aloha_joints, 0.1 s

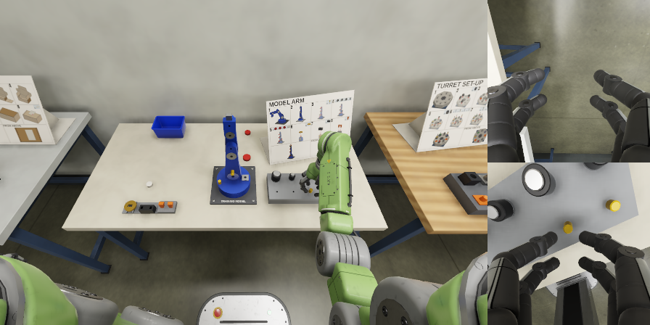R joints 10 -2 51 56 130 134 -124, 523 -275 97, -1 0 -100, -43 -90 1, 25, tips 19 -21 147, 18 20 146, -18 20 147, -18 -20 147. L joints 76 -15 86 43 117 151 42, 185 604 202, 0 -1 -100, -100 0 0, 58, tips 18 37 146, 18 -37 147, -18 -37 147, -18 37 147. Torso joints 664. Base. Head 0 52. Camera 107 1 804, 61 0 -79, -1 -100 0
[1.319, -0.269, 1.500, 0.751, 2.050, 2.632, 0.734, 0.46, 0.018, 0.037, 0.146, 0.018, -0.037, 0.147, -0.018, -0.037, 0.147, -0.018, 0.037, 0.147, 0.174, -0.028, 0.897, 0.974, 2.267, 2.344, -2.167, 0.20, 0.019, -0.021, 0.147, 0.018, 0.020, 0.146, -0.018, 0.020, 0.147, -0.018, -0.020, 0.147, 0.664, 0.000, 0.000, 0.000, -0.006, 0.909]

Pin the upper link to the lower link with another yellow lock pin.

[1.318, -0.268, 1.499, 0.750, 2.050, 2.632, 0.734, 0.46, 0.018, 0.037, 0.146, 0.018, -0.037, 0.147, -0.018, -0.037, 0.147, -0.018, 0.037, 0.147, 0.173, -0.027, 0.893, 0.975, 2.268, 2.340, -2.163, 0.20, 0.019, -0.021, 0.147, 0.018, 0.020, 0.147, -0.018, 0.021, 0.147, -0.018, -0.020, 0.147, 0.664, 0.000, 0.000, 0.000, -0.006, 0.909]
